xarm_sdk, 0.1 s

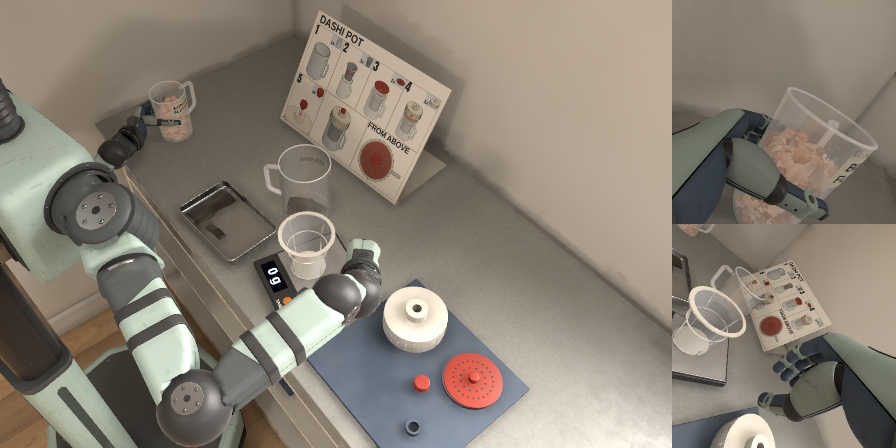R 352 -443 223, 22 14 -97, 81 52 26, 26, tips 13 20 105, 18 59 106, 3 59 106, -10 59 102. L 499 288 74, 93 -30 -18, -31 -95 0, 81, tips 13 9 103, 18 -87 104, 3 -85 105, -11 -83 102. Base. Camera -142 -815 1130, 47 40 -78, 65 -76 0
right.set_servo_cartesian([351.8, -443.2, 223.2, 165.0, 0.0, 122.8])
right.set_gripper_position(272)
right.move_thumb(12.7, 20.3, 104.7)
right.move_index(17.5, 58.8, 105.6)
right.move_middle(3.2, 58.7, 105.5)
right.move_ring(-10.0, 58.7, 102.1)
left.set_servo_cartesian([499.5, 287.5, 73.9, 178.9, -79.4, -17.0])
left.set_gripper_position(850)
left.move_thumb(12.7, 9.4, 103.3)
left.move_index(17.7, -86.9, 104.3)
left.move_middle(3.4, -85.0, 104.9)
left.move_ring(-10.7, -83.1, 101.8)
base.move(0.0, 0.0, 0.0)

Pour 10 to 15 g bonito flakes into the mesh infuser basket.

right.set_servo_cartesian([351.7, -443.3, 223.3, 165.0, 0.0, 122.8])
right.set_gripper_position(275)
right.move_thumb(12.8, 20.0, 104.8)
right.move_index(17.5, 58.9, 105.8)
right.move_middle(3.2, 58.8, 105.7)
right.move_ring(-10.1, 58.9, 102.1)
left.set_servo_cartesian([499.5, 287.4, 73.9, 178.3, -79.4, -16.4])
left.set_gripper_position(698)
left.move_thumb(12.7, -18.4, 107.0)
left.move_index(17.2, -75.7, 106.9)
left.move_middle(3.4, -77.9, 106.0)
left.move_ring(-10.7, -82.6, 102.0)
